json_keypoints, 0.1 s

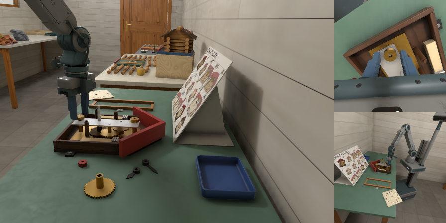R 488 91 897, 0 1 -100, 74 67 0, 39. Base. Camera 414 -680 1186, 41 84 -35, 91 -42 5
{"arm": {"points": [488.4, 90.5, 1017.5, 466.0, 71.8, 897.4, 509.9, 111.2, 897.6]}, "base": [0.0, 0.0, 0.000]}

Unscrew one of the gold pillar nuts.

{"arm": {"points": [488.2, 91.0, 1010.5, 466.0, 72.3, 890.4, 509.9, 111.7, 890.6]}}
